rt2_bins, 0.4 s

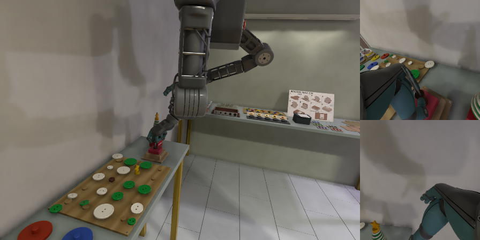R 259 -304 266, 31 52 -79, 95 -20 24, 96, tips 15 -12 123, 21 106 124, 4 106 125, -13 107 122. L 250 -28 72, 20 -17 -96, -58 -81 2, 10, tips 18 -29 107, 18 -63 108, 6 -45 63, -10 -43 56. Base. Camera -83 799 479, 24 -92 -30, -96 -27 7

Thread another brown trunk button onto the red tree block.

0 128 128 128 128 128 128 0 128 128 128 128 128 128 128 128 128 128 128 128 128 128 113 128 128 128 255 128 128 128 129 128 128 128 128 127 128 128 128 128 128 128
